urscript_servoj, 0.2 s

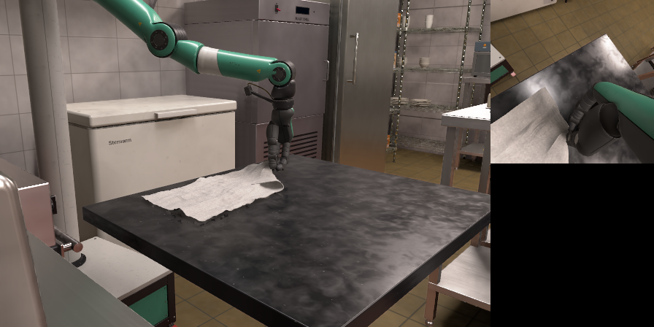R joints -19 46 36 2 -79 -84, 724 189 797, 16 -54 -83, -15 81 -56, 0, tips 21 51 152, 30 69 154, 6 64 154. Camera 1386 -866 1116, -57 78 -25, 81 59 0
servoj([-0.3265, 0.7973, 0.6319, 0.0428, -1.3813, -1.4691])
rq_move(255)
set_thumb([0.021, 0.051, 0.152])
set_index([0.030, 0.069, 0.154])
set_middle([0.006, 0.064, 0.154])

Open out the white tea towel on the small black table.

servoj([-0.3556, 0.7653, 0.6962, -0.0130, -1.4063, -1.5812])
set_thumb([0.022, 0.055, 0.151])
set_index([0.030, 0.066, 0.153])
